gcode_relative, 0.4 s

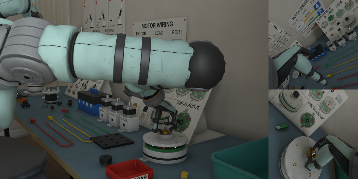R 512 -248 69, 0 0 -100, 93 -36 0, 19, tips 14 17 90, 14 60 92, 5 38 53. L 479 292 308, -1 0 -100, -100 0 1, 81, tips 13 10 103, 18 -89 104, 3 -90 105. Base. Camera -202 -724 339, 76 64 -16, 64 -76 0

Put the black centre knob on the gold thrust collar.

T1 G91 G1 X-0.2 Y0.1 Z3.4 A0.0 B0.0 C0.0 S21.5
T1 M100 (index) 0.5 1.3 0.1
T1 M100 (middle) 0.0 -0.2 5.3
T2 G91 G1 X-0.5 Y-0.3 Z2.8
